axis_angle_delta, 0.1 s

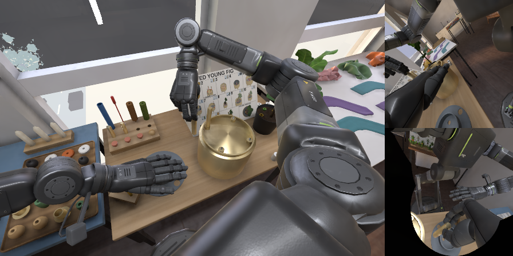R 353 -287 318, -12 -11 -99, -62 79 -1, 9, tips 15 35 123, 23 60 125, 5 59 125, -10 43 56, -22 42 51. L 260 -72 219, -7 -23 -97, 28 93 -24, 29, tips 56 -104 75, 27 -143 97, 4 -153 102, -17 -145 98, -40 -123 85. Base. Head -38 48. Camera 68 -50 681, 51 -41 -76, -62 -79 2

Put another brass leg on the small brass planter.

right position: -3.5 -1.9 0.7; rotation: -0.01 0.04 1.00 21.4; gripper: 0.0; thumb: 0.2 1.7 -0.6; index: -0.1 -0.9 -0.3; middle: 0.0 -0.9 -0.4; ring: 0.0 0.0 0.0; little: 0.0 0.0 0.0
left position: 0.0 0.0 0.0; gripper: 2.9; thumb: 0.0 0.0 0.0; index: 0.0 0.0 0.0; middle: 0.0 0.0 0.0; ring: 0.0 0.0 0.0; little: 0.0 0.0 0.0
base: 0.0 0.0 0.0
